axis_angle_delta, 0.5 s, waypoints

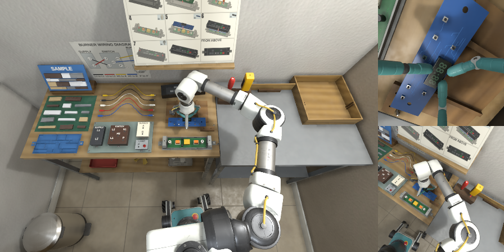R 593 -71 14, 1 0 -100, 99 -14 1, 22, tips 0 -20 166, 13 10 166, -12 10 166. Camera 107 -15 954, 43 -6 -90, -15 -99 0

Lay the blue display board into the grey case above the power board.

position: -6.6 0.8 1.8; rotation: 0.09 0.99 -0.13 0.7; gripper: 0.8; thumb: 0.0 0.9 -0.4; index: 0.0 -0.8 -0.2; middle: 0.0 -0.8 -0.1
